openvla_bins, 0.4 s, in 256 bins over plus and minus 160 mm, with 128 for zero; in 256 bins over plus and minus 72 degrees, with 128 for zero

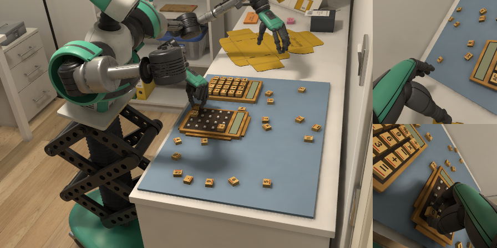R 38 -71 1557, -3 94 34, 95 13 -29, 6, tips 15 33 124, 15 64 125, 7 45 63, -10 43 56, -22 42 51. L 328 -305 1698, 7 83 55, -60 -40 69, 96, tips 15 12 123, 21 -106 124, 4 -106 125, -12 -107 122, -28 -104 102. Base. Camera 844, -9 -83 -55

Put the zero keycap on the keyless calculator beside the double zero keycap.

128 130 129 127 130 128 0 128 127 129 128 129 128 128 128 128 128 128 128 128 128 128 128 128 128 128 128 128 255 128 128 128 128 128 128 128 128 128 128 128 128 128 128 128 128 128 128
